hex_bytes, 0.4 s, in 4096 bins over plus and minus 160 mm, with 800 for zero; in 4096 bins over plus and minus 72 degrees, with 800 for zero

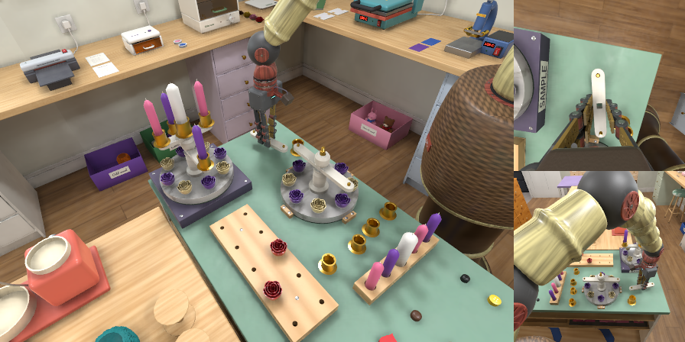R -6 578 742, -1 100 0, 68 0 74, 25. Camera 639, -5 70 71, 100 7 0

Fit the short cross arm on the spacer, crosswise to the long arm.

62B82258D809805641DED
